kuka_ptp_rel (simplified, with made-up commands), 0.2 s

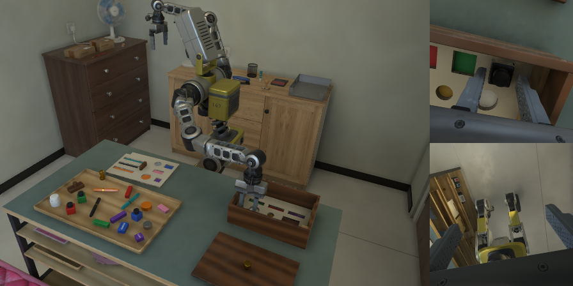R joints 156 15 -126 72 -29 103 -137, 390 -103 1246, 0 0 -100, 0 -100 0, 110. L joints 104 126 64 49 114 94 -81, -420 535 889, 0 14 -99, 100 2 0, 40. Torso joints 358. Base. Camera -704 1466 1747, 36 -78 -51, -90 -44 4

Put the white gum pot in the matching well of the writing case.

R: PTP_REL {A1 -0.09, A2 -0.11, A3 -0.01, A4 -0.15, A5 0.00, A6 0.03, A7 -0.03}
L: PTP_REL {A1 -2.59, A2 -3.23, A3 -0.35, A4 4.18, A5 -0.67, A6 4.10, A7 -0.31}
